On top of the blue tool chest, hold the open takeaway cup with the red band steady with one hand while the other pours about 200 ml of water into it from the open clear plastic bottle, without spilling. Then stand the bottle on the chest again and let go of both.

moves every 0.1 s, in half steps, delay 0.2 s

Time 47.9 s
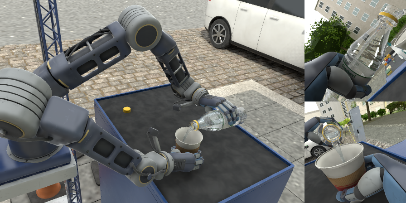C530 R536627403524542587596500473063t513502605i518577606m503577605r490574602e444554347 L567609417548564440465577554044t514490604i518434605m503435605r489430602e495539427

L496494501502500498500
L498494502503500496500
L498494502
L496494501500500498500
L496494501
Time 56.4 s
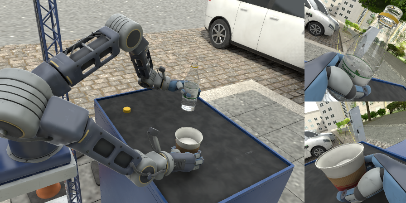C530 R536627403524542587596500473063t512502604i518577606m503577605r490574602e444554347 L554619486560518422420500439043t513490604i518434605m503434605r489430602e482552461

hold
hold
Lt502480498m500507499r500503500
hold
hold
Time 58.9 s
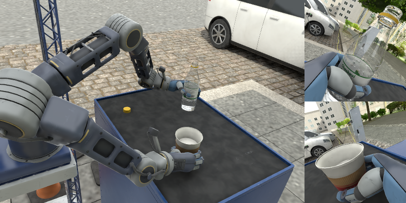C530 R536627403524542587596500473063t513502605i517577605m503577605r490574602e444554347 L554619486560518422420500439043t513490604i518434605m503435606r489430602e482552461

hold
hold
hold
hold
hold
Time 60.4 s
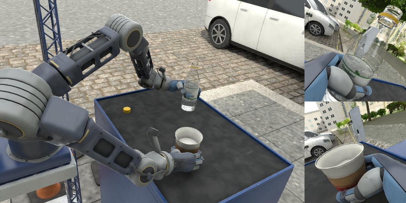C530 R536627403524542587596500473065t513500605i517578605m503577605r490574602e444554347 L554619486560518422420500439047t513493604i518432605m503434606r489429602e482552461

Lt500516500i500482500m500483500r500488500
Li500487500
Lt500502500i500497500m500496500
Lt500497501
Rt500499500 Lt500494502r500504500
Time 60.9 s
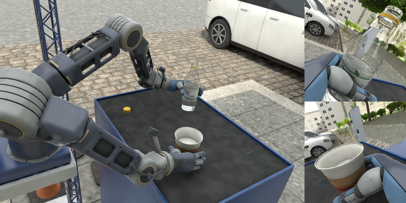C530 R536627403524542587596500473081t513490603i517589604m503590605r489589602e444554347 L554619486560518422420500439081t513509604i518413605m503415606r489416602e482552461

Lt500491502i500504501m500502500r501500500
Lr500504500
hold
Li500503501
R497494495 L493496507t500499500i500501500r500499500
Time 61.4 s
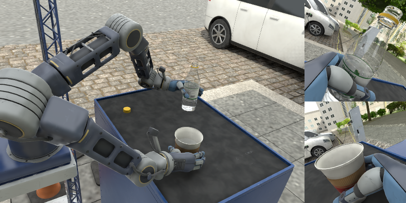C530 R536627403524542587596500473081t512489603i517589604m503590605r489589602e444554347 L554619486560518422420500439072t513501606i518417606m503417606r489418602e482552461

R494490487 L488494514t500502500i500499500m500498500r500496500
R488482472 L477490527t500504499i500496499m500496500r500494500
R485474459 L469488538t500505499i500495499m500495500r500494500
R482468448 L462484546t500505499m500496500r500495500
R481464444 L459480550t500505499i500498499m500497500
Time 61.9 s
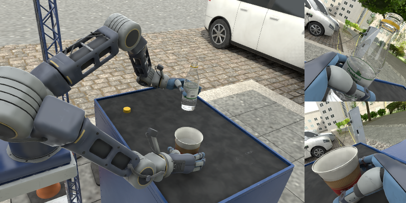C530 R535625399524542587596500473081t513489603i517589604m503590605r489589602e443553345 L551618489559518422420500440077t512504605i518414605m503414606r489415603e480552462

R481458442 L458474556i500498499r500498500e481504519
R481454442 L458472556t500503499
R480448440 L456466556
R480444440 L454460555i500496499
R484452451 L462464546
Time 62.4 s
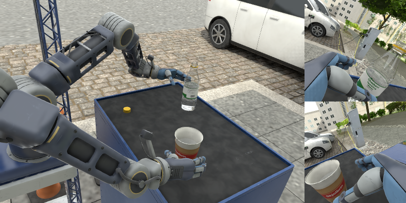C530 R531615383524542587596500473081t513489603i517589604m503590605r489589602e436545335 L541612503559518422420500440081t512509604i518415605m503411606r489410602e475552467

R487464467 L474474534
R492480485 L487486518
R497492495 L493494507
R498498500
hold
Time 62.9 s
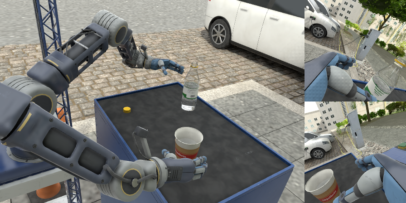C530 R528605374524542587596500473081t513489603i517589604m503590605r489589602e429537330 L534605512560518422420500439081t512510603i518412604m503411606r489410602e469552471

hold
hold
hold
hold
hold
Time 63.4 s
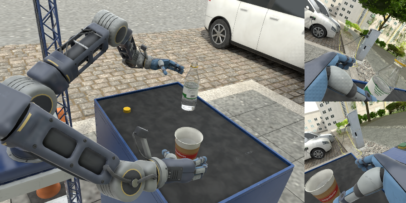C530 R528605373524542587596500473081t513489603i517589604m503590605r489589602e429537330 L534605512560518422420500439081t512510603i518412604m503411606r489410602e469551471

hold
hold
hold
hold
hold
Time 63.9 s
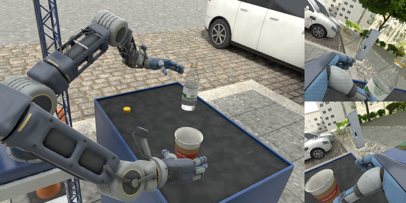C530 R528606374524542587596500473081t513489603i517589604m503590605r489589602e429537330 L534605512560518422420500439081t512510603i518412604m503411606r489410602e469551471

hold
hold
hold
hold
hold
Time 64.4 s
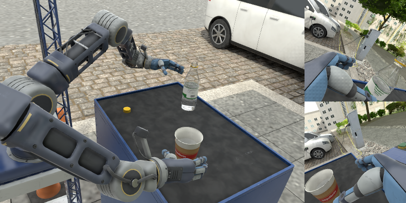C530 R528606374524542587596500473081t513489603i517589604m503590605r489589602e429537330 L534605512560518422420500439081t512510603i518412604m503411606r489410602e469551471

done
